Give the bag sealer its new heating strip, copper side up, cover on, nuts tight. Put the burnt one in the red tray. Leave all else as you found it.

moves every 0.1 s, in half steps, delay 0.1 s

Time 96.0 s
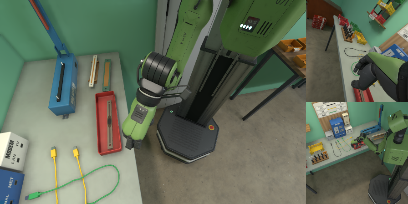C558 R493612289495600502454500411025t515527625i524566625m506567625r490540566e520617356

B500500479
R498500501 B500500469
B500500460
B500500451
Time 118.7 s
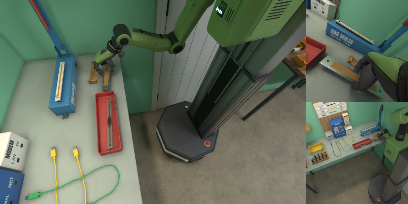C558 R443643385500600497400500493030t515523624i524568626m507569625r490538559e530619419

R486468491
R478460487
R471448483
R466440479
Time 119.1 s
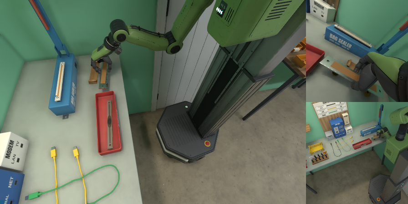C558 R440637384500600496400500493030t515523624i524568626m507569625r490538559e526618416

R452436473500498500500
R438438466497496500500
R425454460497496500500
R416474456499494498500
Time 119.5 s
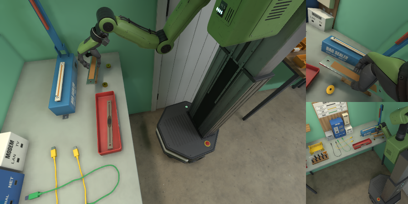C558 R430624378500600496400500491030t515523624i524568626m507569625r490538559e512612409

R414488453498492501500
R415494452498492501500
R425494454498492501500
R438494456498492501500
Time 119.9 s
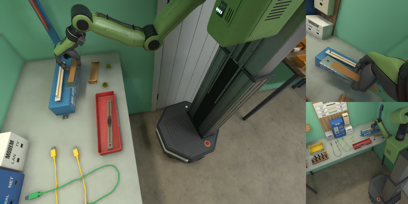C558 R412620368502600495401501486030t515523624i524568626m507569625r490538559e498601399

R453496464498494501500
R465498472498496501500
R479504482
R489510491500498503500
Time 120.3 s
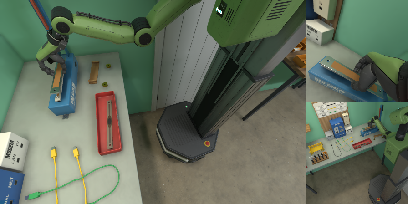C558 R401619360502600494402501482030t515523624i524568626m507569625r490538559e490591393

R497508497
hold
hold
R500506500
